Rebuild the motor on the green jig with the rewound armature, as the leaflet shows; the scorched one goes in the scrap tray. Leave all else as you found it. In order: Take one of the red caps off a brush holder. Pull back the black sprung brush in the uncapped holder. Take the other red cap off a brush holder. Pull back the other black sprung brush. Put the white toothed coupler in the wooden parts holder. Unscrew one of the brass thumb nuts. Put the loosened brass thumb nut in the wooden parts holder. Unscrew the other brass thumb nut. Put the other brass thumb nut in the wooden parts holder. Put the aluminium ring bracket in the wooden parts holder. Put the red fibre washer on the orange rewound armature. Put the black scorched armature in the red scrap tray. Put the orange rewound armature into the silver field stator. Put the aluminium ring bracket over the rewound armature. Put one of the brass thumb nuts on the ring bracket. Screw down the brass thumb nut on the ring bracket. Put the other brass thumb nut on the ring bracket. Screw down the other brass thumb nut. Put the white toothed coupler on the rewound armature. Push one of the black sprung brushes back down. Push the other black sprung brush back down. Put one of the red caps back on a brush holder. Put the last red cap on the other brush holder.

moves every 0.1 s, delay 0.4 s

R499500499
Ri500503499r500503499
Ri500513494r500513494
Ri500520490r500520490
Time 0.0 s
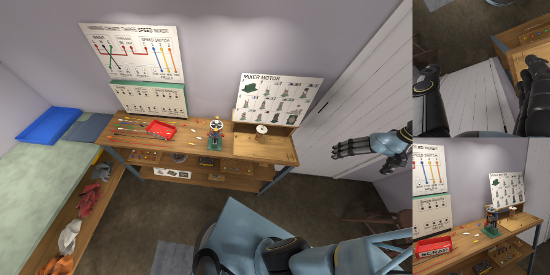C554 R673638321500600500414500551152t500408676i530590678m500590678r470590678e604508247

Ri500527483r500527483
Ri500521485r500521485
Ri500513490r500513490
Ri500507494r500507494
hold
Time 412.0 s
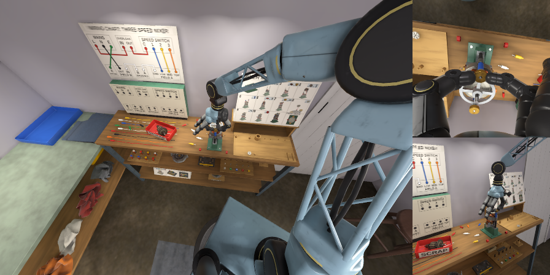C554 R514653374500600500401500511016t500478656i530614665m500518658r470613667e562516292

R498502497500526499500t500501500i500495502m500497499r500499500
Rt500500501i500499500m500498499r500503498
Ri500505497m500499500r500505496
Ri500509495
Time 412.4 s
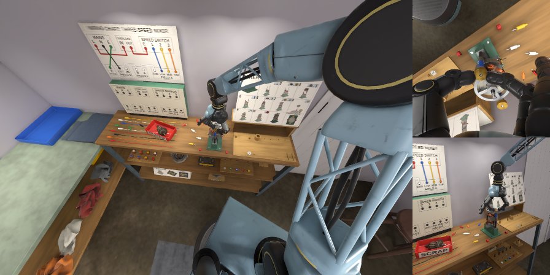C554 R514653375500600500430500571018t500478657i530604672m500519659r470605672e556515290

Rt500499500i500506497m500499500
Rt500500499i500498501r500499501
Ri500493504m500500499r500498502
Rt500499500i500494503m500501500
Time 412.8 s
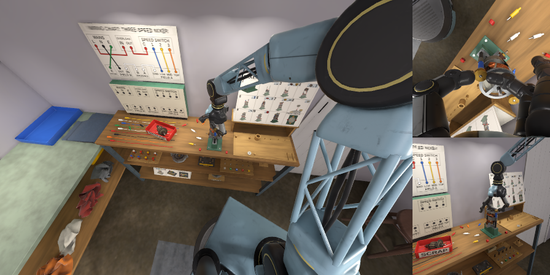C554 R514653375500600500449500586019t500477657i530601673m500519659r470606671e554515289

Rm500501500
R500501499t500498500m500502500
Rt500496500m500504500
Rt500495500m500505500
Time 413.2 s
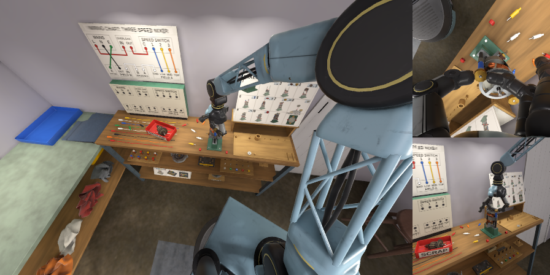C554 R514653375500600500448500586020t500476657i530603672m500519659r470607670e554515289

Rt500497500i500508496r500506496
Ri500514492m500502501r500512491
Rt500500501i500516490r500513491
Ri500514490r500512491
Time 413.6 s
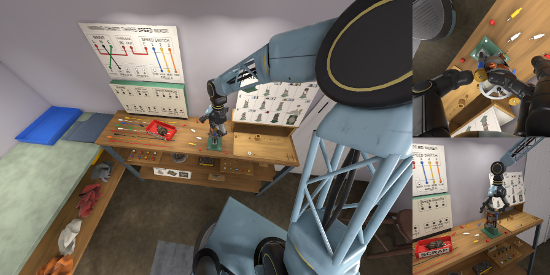C554 R514653375500600500448501585026t500474657i530600674m500523659r470606671e554515289

R499498499i500511491r500508494
R499490499i500507494r500504496
R501480499i500505496r500502498
R505473499r500504497
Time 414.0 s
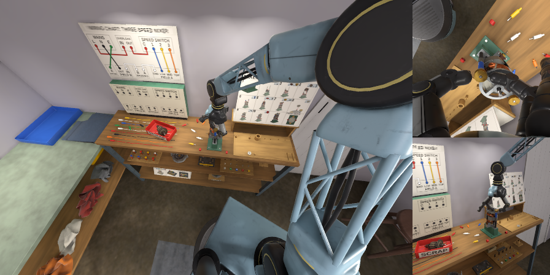C554 R514653375500600500448500585031t500471657i530615665m500526660r470618663e554515289

R510474499500496500500
R511484500500485500500r500503497
R512495501500474500500r500501499
R515500501500469500500
